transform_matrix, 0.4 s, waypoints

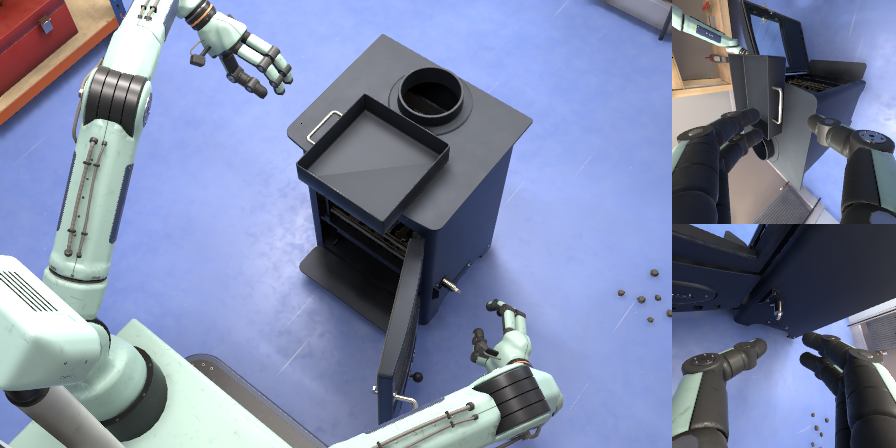R 700 -244 266, 50 66 -56, 78 -8 62, 45, tips 0 -34 177, 15 33 178, -15 33 178. L 690 329 677, 12 -71 -70, -12 69 -72, 60, tips 0 43 177, 15 -41 178, -15 -40 178. Camera -24 -517 2017, 35 35 -87, 63 -77 -5
right matrix: -0.362 0.783 0.505 0.700 0.748 -0.079 0.659 -0.244 0.556 0.616 -0.557 0.266; gripper: 0.045; thumb: 0.000 -0.034 0.177; index: 0.015 0.033 0.178; middle: -0.015 0.033 0.178
left matrix: -0.986 -0.117 0.118 0.690 -0.166 0.685 -0.709 0.329 0.002 -0.719 -0.695 0.677; gripper: 0.060; thumb: 0.000 0.043 0.177; index: 0.015 -0.041 0.178; middle: -0.015 -0.040 0.178

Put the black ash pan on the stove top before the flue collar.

done
